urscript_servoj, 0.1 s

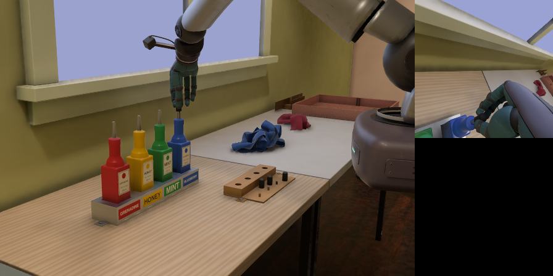R joints 5 56 -41 74 23 28 22, 619 -360 242, 1 0 -100, 47 -88 0, 7, tips 15 34 124, 22 55 126, 4 57 125, -12 49 122, -27 51 109. Torso joints 770. Base. Camera 190 869 458, 26 -94 -24, -96 -27 1
servoj([0.0872, 0.9697, -0.7239, 1.2943, 0.4036, 0.4883, 0.3895])
rq_move(237)
set_thumb([0.015, 0.034, 0.124])
set_index([0.022, 0.055, 0.126])
set_middle([0.004, 0.057, 0.125])
set_ring([-0.012, 0.049, 0.122])
set_little([-0.027, 0.051, 0.109])
set_torso([0.770])
set_base([0.000, 0.000, 0.0000])

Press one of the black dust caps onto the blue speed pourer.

servoj([0.0869, 0.9718, -0.7224, 1.2969, 0.4048, 0.4842, 0.3900])
rq_move(255)
set_thumb([0.016, 0.046, 0.121])
set_index([0.021, 0.048, 0.123])
set_middle([0.005, 0.051, 0.123])
set_ring([-0.012, 0.050, 0.122])
set_little([-0.027, 0.052, 0.109])
